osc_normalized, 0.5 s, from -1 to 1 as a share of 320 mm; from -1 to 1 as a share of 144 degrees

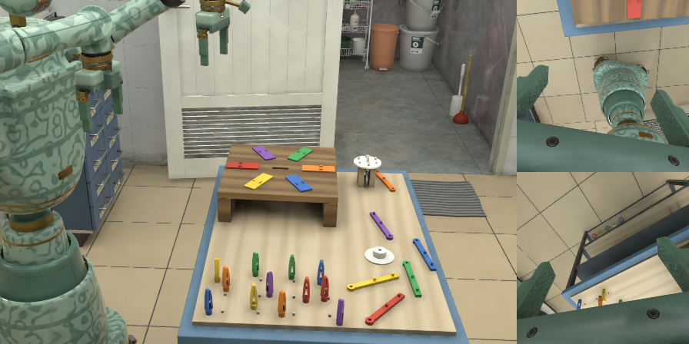R 392 -126 337, 0 0 -100, 0 100 0, 110. L 491 258 395, 0 0 -100, 0 -100 0, 110. Base. Camera 1214 -1234 864, -33 83 -44, 93 37 1

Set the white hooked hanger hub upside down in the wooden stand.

[0.000, 0.000, 0.000, 0.000, 0.000, 0.000, -1.00, -0.001, -0.002, 0.001, 0.000, 0.000, 0.000, -1.00, 0.103, -0.076, 0.064]
